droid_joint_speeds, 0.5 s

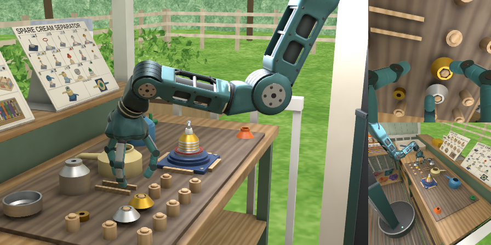R joints -1 17 88 -31 -79 -131, 519 -52 91, -1 -1 -100, -65 76 0, 70, tips 0 -43 152, 38 22 153, -37 21 152. Torso joints 811. Base. Camera 546 991 491, -14 -96 -26, -99 15 0

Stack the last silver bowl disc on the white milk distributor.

[-0.33, 0.04, -0.17, 0.02, 0.13, 0.02, 0.53, 0.000, 0.000, 0.000, 0.000, 0.000, 0.000, 0.000, 0.000, 0.000, 0.000, 0.000, 0.000, 0.000]
